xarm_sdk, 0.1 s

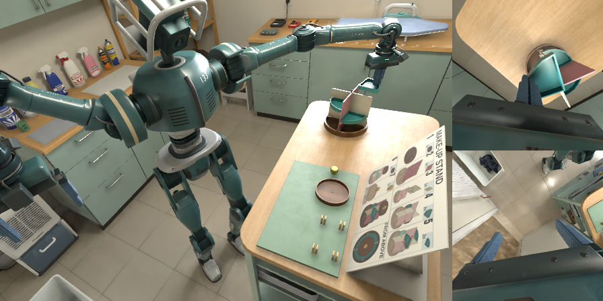R 321 -467 1273, 0 0 -100, 0 100 0, 110. L 364 718 1075, 0 -1 -100, -53 -85 1, 2. Base. Camera 822 -325 1667, -65 39 -65, 61 78 -14
right.set_servo_cartesian([321.0, -466.7, 1273.4, 180.0, 0.0, -180.0])
right.set_gripper_position(850)
left.set_servo_cartesian([364.4, 718.3, 1074.8, 179.6, -0.2, -32.2])
left.set_gripper_position(13)
base.move(0.0, 0.0, 0.0)

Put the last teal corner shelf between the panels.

right.set_servo_cartesian([321.2, -466.8, 1273.1, 180.0, 0.0, -180.0])
left.set_servo_cartesian([352.0, 729.2, 1035.8, 179.9, 0.4, -28.1])
left.set_gripper_position(0)
